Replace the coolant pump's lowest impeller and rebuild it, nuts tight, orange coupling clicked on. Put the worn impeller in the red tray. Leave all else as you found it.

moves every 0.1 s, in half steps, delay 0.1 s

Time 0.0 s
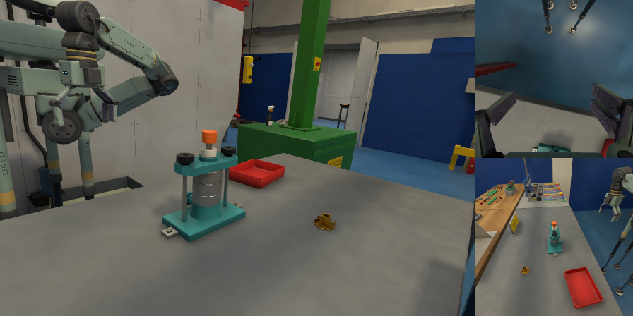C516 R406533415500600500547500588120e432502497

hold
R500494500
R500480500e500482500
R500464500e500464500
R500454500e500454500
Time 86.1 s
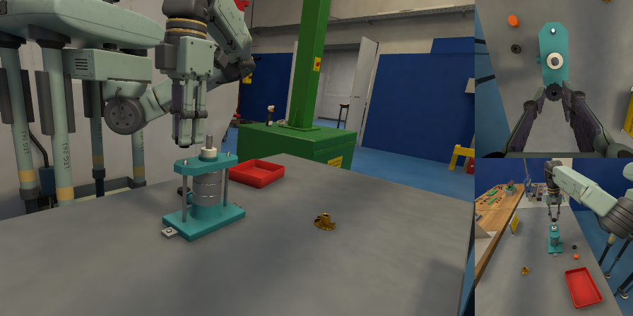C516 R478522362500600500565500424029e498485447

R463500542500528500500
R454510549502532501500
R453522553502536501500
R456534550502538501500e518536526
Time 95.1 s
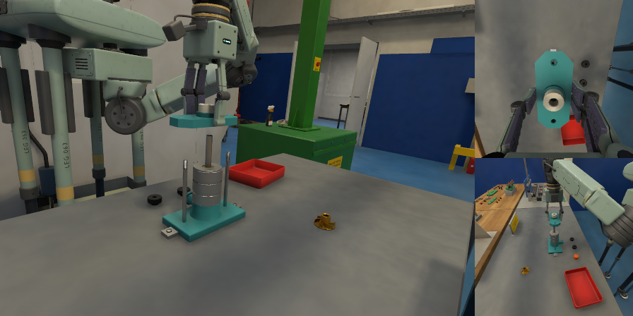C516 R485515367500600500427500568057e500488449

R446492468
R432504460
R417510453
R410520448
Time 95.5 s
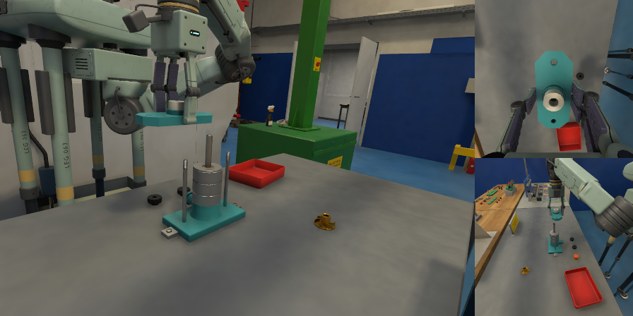C516 R474516360500600500427500568057e498486443

R412532449
R423548455e500530430
R430560459e504544429
R439574463
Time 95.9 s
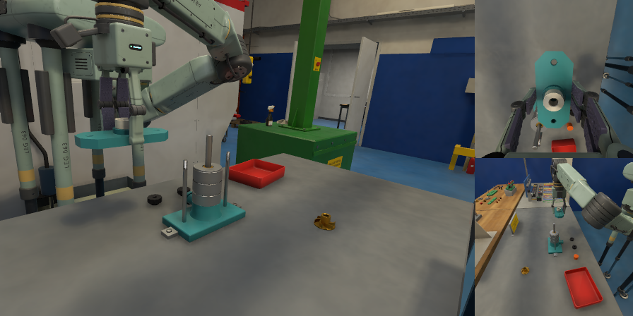C516 R456525350500600500427500568057e496486429

R451582471
R463592480
R476596485
R486596491
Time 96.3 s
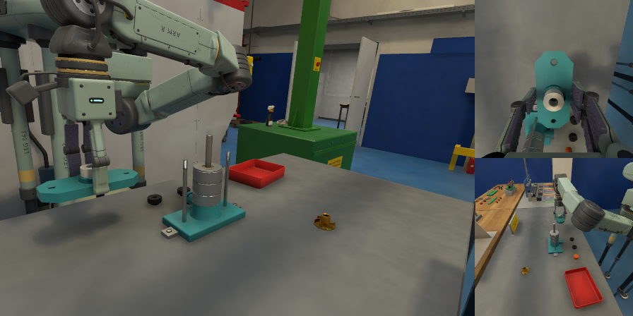C516 R446544344500600500427500568057e496494419

R493586495
R496570499
R500552500
R502530501
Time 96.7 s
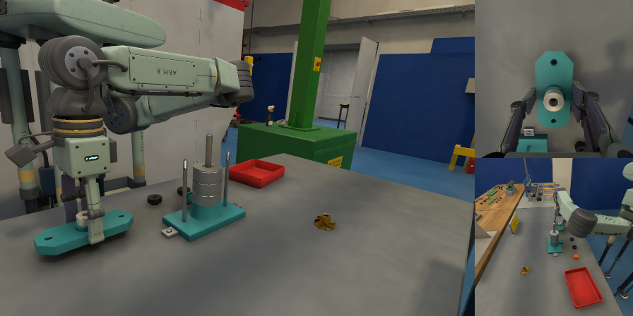C516 R444562343500600500427500568057e498502416

R501516503
R499506502
hold
hold
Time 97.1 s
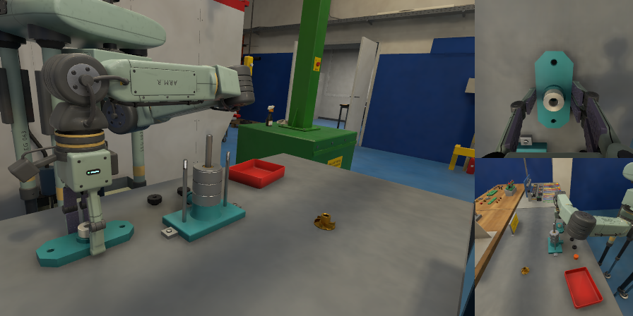C516 R444566343500600500427500568057e499504415

R500502500500500500514
hold
hold
hold
hold
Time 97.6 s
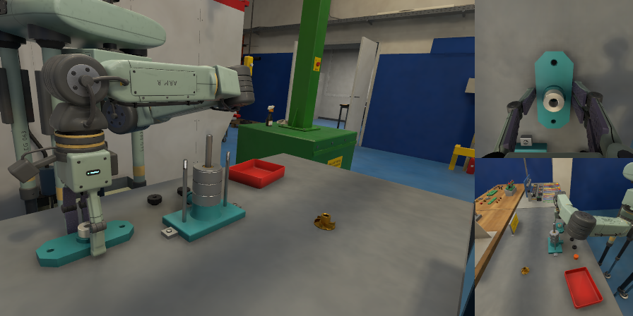C516 R444566343500600500427500568072e499505415

hold
R500494500
R500480500
R500462500
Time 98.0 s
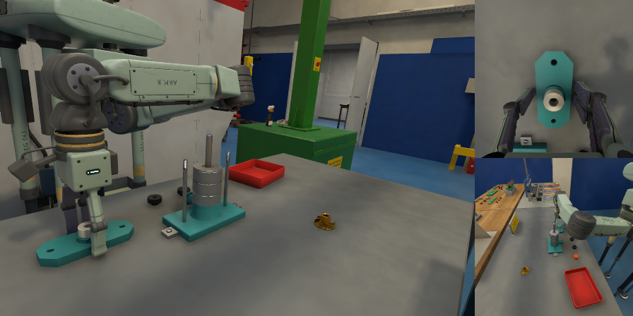C516 R444566343500600500427500568072e499504415

R500442500
R503426503497500501500
R507410505494500504500
R514402509491500507500
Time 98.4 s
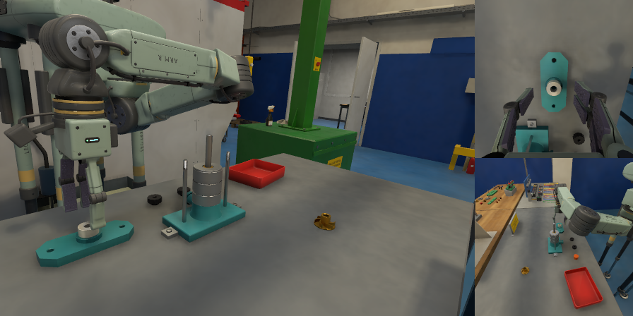C516 R445552343499600498427500568072e498499417

R520400514490500509500
R533400521490500509500
R545404527492500510500
R561416537492500510500
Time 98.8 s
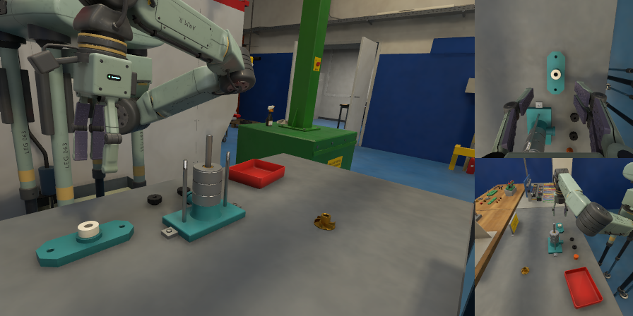C516 R452528348492599490427501568072e499493429

R573428544490500509500
R582446549490500509500
R588460551492500510500
R591474554493500508500
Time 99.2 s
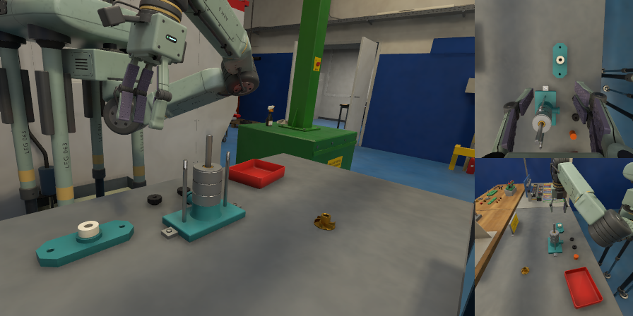C516 R466516356486598484427500568071e502495441

R590484552491500507500e509522574
R577496545494500506500e502512571
R565504538494500504500e500514558
R549518530494500504500e503522546
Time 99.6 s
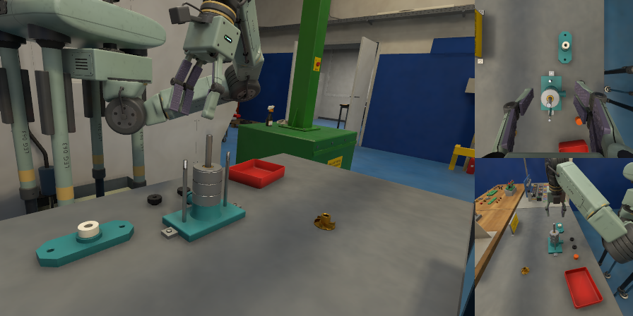C516 R484514367480596478427500568072e504500456

R535534521496500505500e499514544
R521548512497500503500e498514540
R511554506e502524530
R504564501e506534519
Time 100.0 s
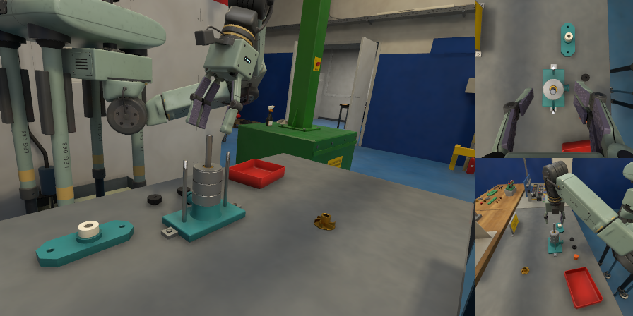C516 R490521371477594475427501568072e504504466

R500580500
R500590500
R500590500499500502500
R500582500
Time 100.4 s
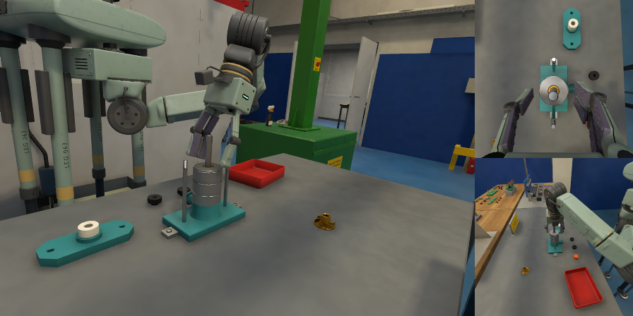C516 R490539371477594475427500568071e506513470

R500564500
R500548500
R500532500
R500520500
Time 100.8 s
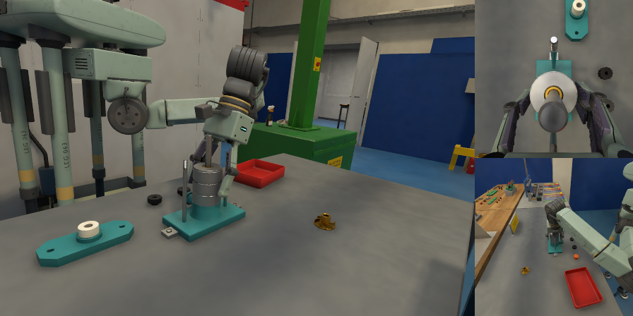C516 R490552371477594475427500568072e507521472

hold
hold
R500498500500500500460
R500500500500500500460
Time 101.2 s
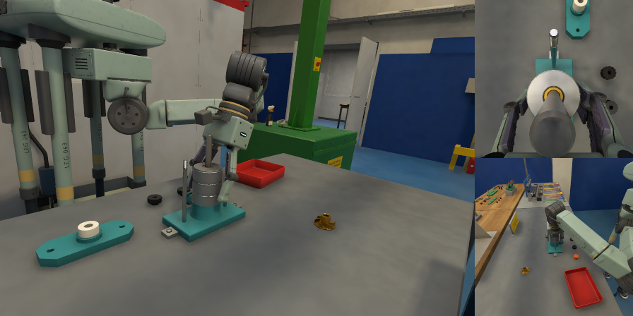C516 R490553371477594475427500568071e507522473

R500500500500500500460
R500500500500500500460
R500500500500500500460
R500500500500500500490
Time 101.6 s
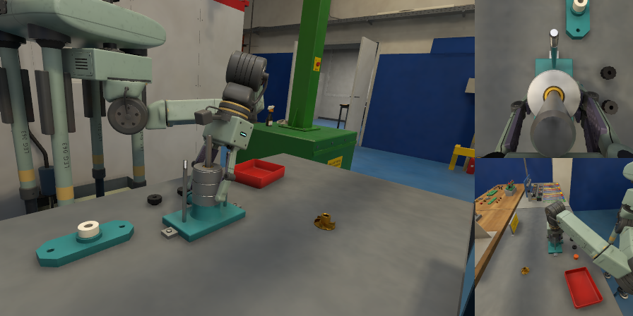C516 R491553371477594475427500568057e507523473

R500500500500500500490
R500500500500500500490
hold
hold
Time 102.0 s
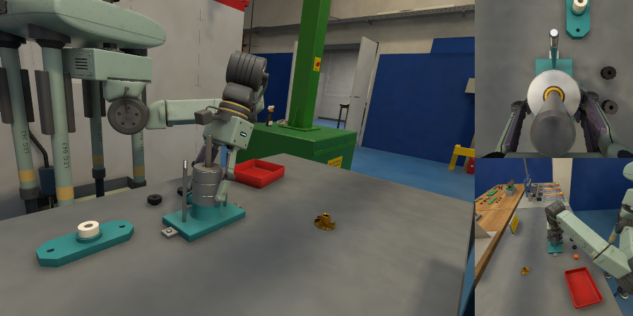C516 R491553371477594475427500568057e507523473

hold
hold
R500490500
R500478500
R500456500
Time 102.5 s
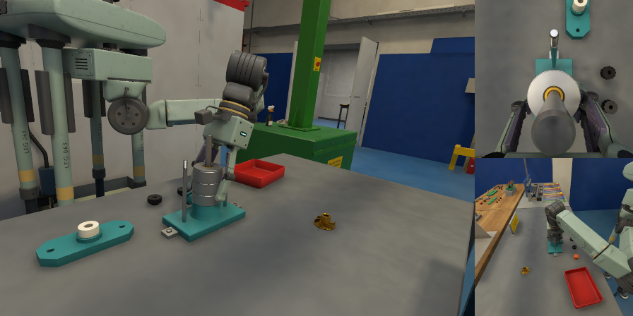C516 R491553371477594475427500568057e507522473

R500438500
R499424502
R499422502
R500424500
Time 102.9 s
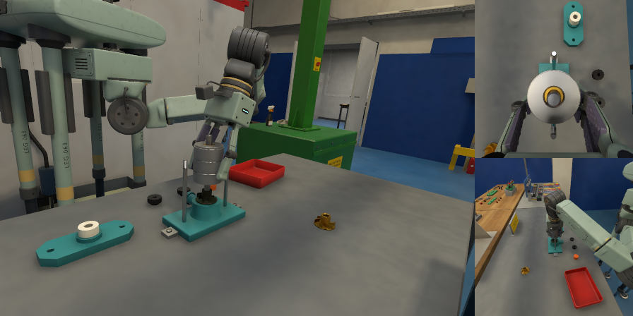C516 R491540371477594475427500568057e506516471

R500424500
R500426500
R500428500
R499434502
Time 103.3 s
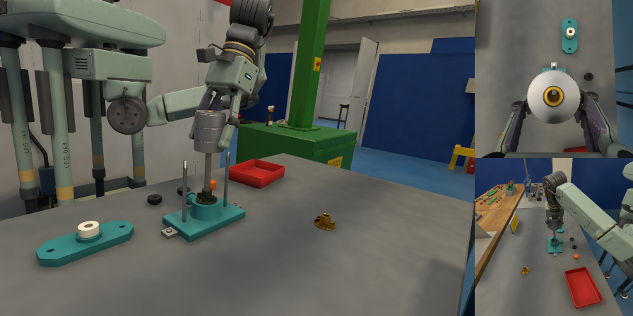C516 R491525371477594475427500568057e505508468

R501442504
R510454512
R520462522
R529478532
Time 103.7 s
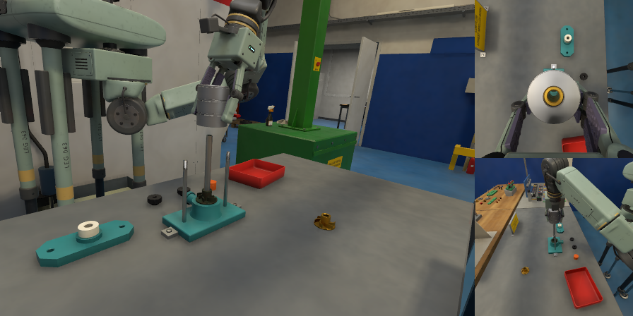C516 R492514373477594475427500568057e504502466

R536492541e495506532
R552508555e484496556
R563520568e480502565
R563538572e479510569
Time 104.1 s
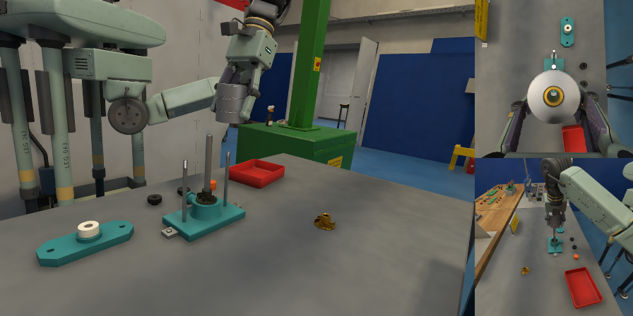C516 R503515385477594475427500568057e501502477

R559558566e480518565
R550574555e486530555
R539586544
R529596532
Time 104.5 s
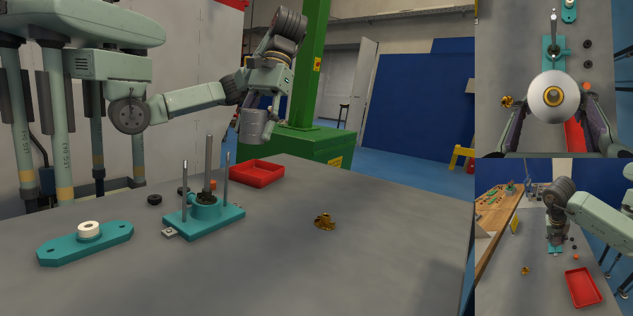C516 R514532396477594475427500568057e498510489

R522600523
R514600514
R505594508
R502578505
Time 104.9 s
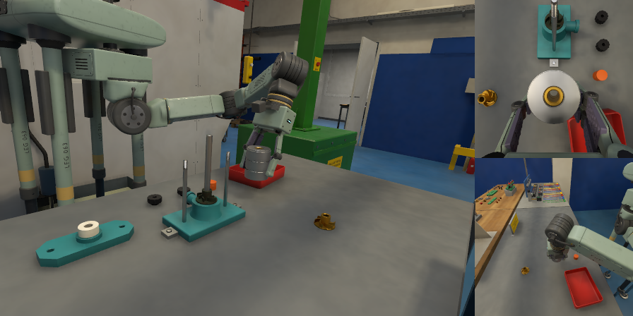C516 R517551400477594475427500568057e498520494

R501562503
R499538502
R499518502
R499504502
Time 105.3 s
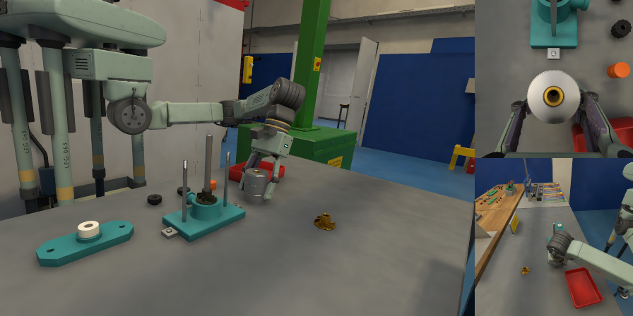C516 R518564400477594475427500568057e497528496

hold
hold
R500502500500500500515
hold
hold
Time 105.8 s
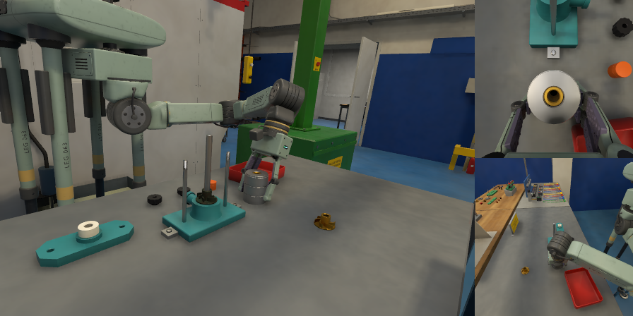C516 R518565400477594475427500568062e497528496

hold
hold
hold
R500492500
R500478500
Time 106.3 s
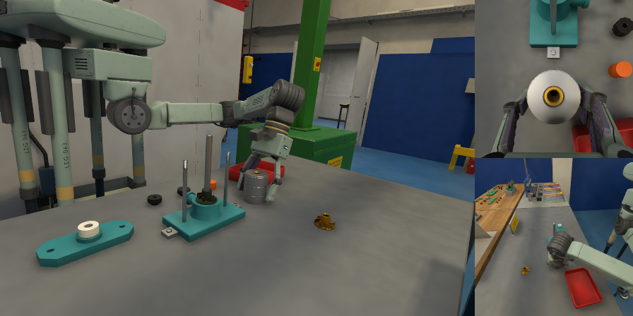C516 R518565400477594475427500568072e497529496

R500456500
R500428500
R500412500
R498418499
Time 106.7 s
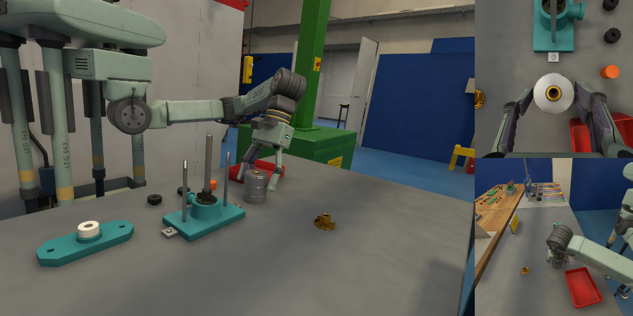C516 R518555400477594475427500568072e497524495

R496420494500500500460
R493410491
R483400483
R471400468
